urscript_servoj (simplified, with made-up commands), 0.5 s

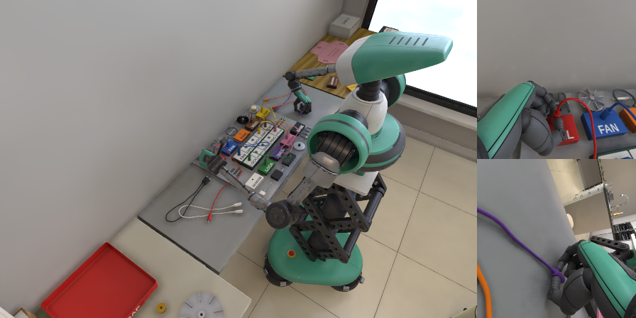R joints 57 56 -77 70 -79 105 -8, 364 -355 819, -7 43 -90, -98 -18 -1, 2, tips 18 34 105, 19 59 107, 7 44 71, -10 40 63, -21 40 56. L joints 13 36 -14 92 62 -46 25, 540 206 867, 7 -67 -74, -99 -13 2, 3, tips 19 -34 106, 18 -58 107, 6 -45 63, -11 -43 56, -22 -42 51. Torso joints 317. Base. Camera -98 951 1942, 37 -55 -75, -83 -56 0
right: servoj([1.0016, 0.9826, -1.3464, 1.2131, -1.3864, 1.8248, -0.1335])
right: rq_move(250)
right: set_thumb([0.018, 0.034, 0.105])
right: set_index([0.019, 0.059, 0.107])
right: set_middle([0.007, 0.044, 0.071])
right: set_ring([-0.010, 0.040, 0.063])
right: set_little([-0.021, 0.040, 0.056])
left: servoj([0.2304, 0.6247, -0.2383, 1.6070, 1.0876, -0.7994, 0.4436])
left: rq_move(248)
left: set_thumb([0.019, -0.034, 0.106])
left: set_index([0.018, -0.058, 0.107])
left: set_middle([0.006, -0.045, 0.063])
left: set_ring([-0.011, -0.043, 0.056])
left: set_little([-0.022, -0.042, 0.051])
set_torso([0.317])
set_base([0.000, 0.000, 0.0000])

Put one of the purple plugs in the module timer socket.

right: servoj([1.0100, 0.9922, -1.3413, 1.2304, -1.3812, 1.8369, -0.1217])
right: rq_move(255)
right: set_thumb([0.018, 0.037, 0.104])
right: set_index([0.019, 0.054, 0.105])
right: set_middle([0.007, 0.044, 0.065])
right: set_ring([-0.010, 0.041, 0.058])
right: set_little([-0.021, 0.040, 0.053])
left: servoj([0.2284, 0.6234, -0.2409, 1.5996, 1.0886, -0.8000, 0.4391])
left: rq_move(255)
left: set_thumb([0.017, -0.044, 0.101])
left: set_index([0.020, -0.047, 0.101])
left: set_little([-0.021, -0.042, 0.051])
